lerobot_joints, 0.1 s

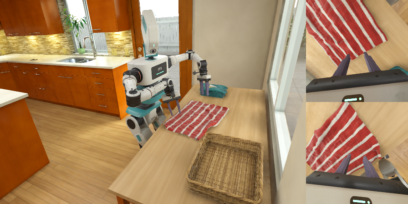R joints 82 47 -87 134 78 -79 136, 341 -101 884, 12 21 -97, -74 -63 -23, 49. L joints 102 77 -105 124 -92 75 -71, 398 307 895, 16 -11 -98, -87 46 -19, 56. Torso joints 333. Base. Camera 983 -1164 1558, -57 71 -42, 80 59 -8
{"right_j1.pos": 82.2, "right_j2.pos": 46.8, "right_j3.pos": -86.9, "right_j4.pos": 134.1, "right_j5.pos": 77.9, "right_j6.pos": -79.4, "right_j7.pos": 136.5, "right_grip.pos": 39, "left_j1.pos": 101.8, "left_j2.pos": 77.2, "left_j3.pos": -104.8, "left_j4.pos": 124.2, "left_j5.pos": -92.1, "left_j6.pos": 75.0, "left_j7.pos": -70.8, "left_grip.pos": 44, "t1.pos": 332.9, "forward.pos": 0.0, "left.pos": 0.0, "turn_left.pos": 0.0}

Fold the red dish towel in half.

{"right_j1.pos": 83.2, "right_j2.pos": 40.4, "right_j3.pos": -87.3, "right_j4.pos": 131.2, "right_j5.pos": 78.6, "right_j6.pos": -82.2, "right_j7.pos": 133.1, "right_grip.pos": 39, "left_j1.pos": 100.9, "left_j2.pos": 69.8, "left_j3.pos": -104.1, "left_j4.pos": 120.2, "left_j5.pos": -92.8, "left_j6.pos": 74.5, "left_j7.pos": -75.0, "left_grip.pos": 44, "t1.pos": 334.0, "forward.pos": 0.0, "left.pos": 0.0, "turn_left.pos": 0.0}
